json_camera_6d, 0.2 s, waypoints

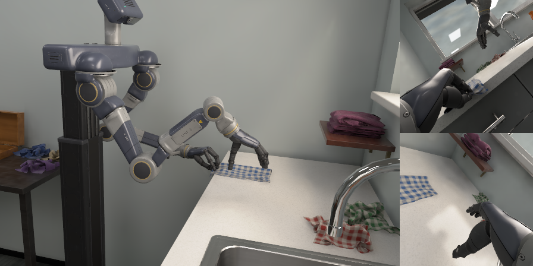R 159 109 1201, 3 96 28, 98 -8 16, 96, tips 15 -10 123, 21 104 125, 4 104 126, -12 104 121, -28 103 103. L 58 151 1502, 62 75 -23, -57 63 52, 0, tips 15 -42 124, 23 -53 126, 3 -55 124, -12 -50 121, -28 -49 110. Base. Camera 1442, 5 -97 -25
{"right": {"position": [0.159, 0.109, 1.201], "rotation": [-0.177, -0.267, 0.947, 0.984, -0.082, 0.161], "gripper": 0.096, "thumb": [0.015, -0.010, 0.123], "index": [0.021, 0.104, 0.125], "middle": [0.004, 0.104, 0.126], "ring": [-0.012, 0.104, 0.121], "little": [-0.028, 0.103, 0.103]}, "left": {"position": [0.058, 0.151, 1.502], "rotation": [-0.537, 0.194, -0.821, -0.572, 0.631, 0.524], "gripper": 0.000, "thumb": [0.015, -0.042, 0.124], "index": [0.023, -0.053, 0.126], "middle": [0.003, -0.055, 0.124], "ring": [-0.012, -0.050, 0.121], "little": [-0.028, -0.049, 0.110]}, "base": [0.000, 0.000, 0.000]}

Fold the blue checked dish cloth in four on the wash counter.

{"right": {"position": [0.159, 0.109, 1.201], "rotation": [-0.177, -0.267, 0.947, 0.984, -0.082, 0.161], "gripper": 0.096, "thumb": [0.015, -0.009, 0.124], "index": [0.021, 0.103, 0.125], "middle": [0.004, 0.104, 0.126], "ring": [-0.012, 0.105, 0.121], "little": [-0.028, 0.103, 0.103]}, "left": {"position": [0.059, 0.152, 1.503], "rotation": [-0.534, 0.190, -0.824, -0.579, 0.628, 0.520], "gripper": 0.000, "thumb": [0.021, -0.080, 0.102], "index": [0.018, -0.026, 0.113], "middle": [0.005, -0.047, 0.119], "ring": [-0.012, -0.048, 0.120], "little": [-0.027, -0.050, 0.109]}, "base": [0.000, 0.000, 0.000]}
